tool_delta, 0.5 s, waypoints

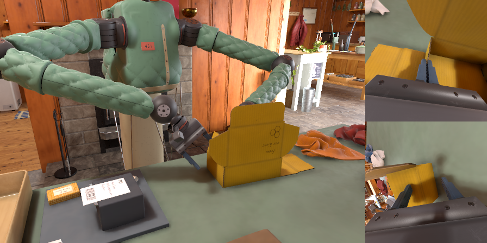R 72 379 731, 65 76 -5, -75 62 -22, 75. L 307 427 813, 24 57 -78, -96 0 -29, 3. Base. Camera 470, 0 33 94, 100 1 0

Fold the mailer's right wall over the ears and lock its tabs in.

R488473542497507498488 L499501501500500500497 B500500500
